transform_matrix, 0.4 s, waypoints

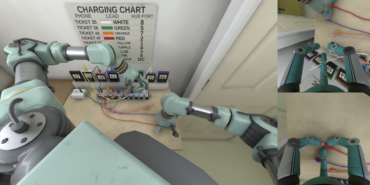R 369 67 -1, 0 0 -100, -38 92 0, 20, tips 0 -18 133, 16 9 132, -16 9 132. L 414 235 190, 34 -45 -83, -87 17 -46, 25, tips 0 20 146, 18 -11 147, -18 -10 147. Base. Head 33 50. Camera 90 45 600, 54 35 -77, 55 -84 0
right matrix: -0.923 -0.385 0.000 0.369 -0.385 0.923 -0.003 0.067 0.001 -0.003 -1.000 -0.001; gripper: 0.020; thumb: 0.000 -0.018 0.133; index: 0.016 0.009 0.132; middle: -0.016 0.009 0.132
left matrix: -0.345 -0.873 0.344 0.414 -0.878 0.170 -0.447 0.235 0.332 -0.456 -0.826 0.190; gripper: 0.025; thumb: 0.000 0.020 0.146; index: 0.018 -0.011 0.147; middle: -0.018 -0.010 0.147
base: 0.000 0.000 0.000
head: 0.576 0.873

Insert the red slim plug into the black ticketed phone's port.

right matrix: -0.923 -0.384 0.006 0.369 -0.384 0.923 0.000 0.067 -0.006 -0.002 -1.000 -0.001; index: 0.015 0.009 0.133; middle: -0.016 0.009 0.133
left matrix: -0.525 -0.788 0.320 0.389 -0.791 0.314 -0.525 0.230 0.313 -0.529 -0.788 0.177; index: 0.019 -0.011 0.147
head: 0.574 0.873
